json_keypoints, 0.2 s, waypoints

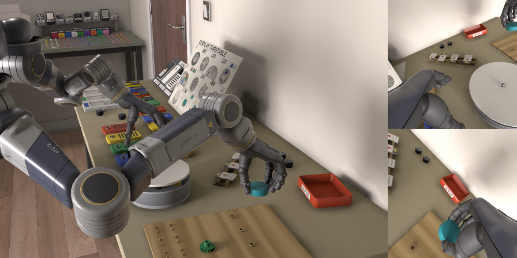R 632 -172 94, -1 -1 -100, 94 35 -1, 39, tips 15 20 124, 22 73 126, 4 73 125, -12 66 122, -28 68 110. L 403 129 107, 4 -34 -94, -99 -10 0, 96, tips 15 12 123, 21 -106 124, 4 -106 125, -13 -107 122, -28 -104 102. Base. Camera 344 -1062 596, 15 92 -36, 99 -17 -2
{"right": {"points": [632.4, -170.9, 214.5, 604.1, -181.8, 94.7, 659.2, -161.6, 94.2], "thumb": [15.4, 19.6, 124.1], "index": [21.9, 73.4, 125.7], "middle": [4.2, 73.3, 125.3], "ring": [-12.3, 66.3, 121.7], "little": [-27.6, 67.9, 109.5]}, "left": {"points": [398.7, 170.5, 219.2, 345.4, 123.6, 106.4, 460.8, 135.4, 106.6], "thumb": [15.1, 12.1, 123.1], "index": [21.1, -105.7, 124.2], "middle": [4.0, -106.2, 125.3], "ring": [-12.5, -106.9, 121.6], "little": [-28.1, -104.4, 102.2]}, "base": [0.0, 0.0, 0.000]}

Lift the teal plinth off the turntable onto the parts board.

{"right": {"points": [638.5, -176.2, 173.7, 617.3, -183.4, 53.8, 658.2, -168.6, 53.5], "thumb": [16.5, 43.3, 118.2], "index": [20.5, 57.9, 122.1], "middle": [4.4, 63.7, 122.6], "ring": [-12.3, 66.6, 121.7], "little": [-27.5, 67.8, 109.5]}, "left": {"points": [398.7, 170.4, 219.0, 345.4, 123.5, 106.2, 460.8, 135.3, 106.4]}, "base": [0.0, -0.1, 0.000]}
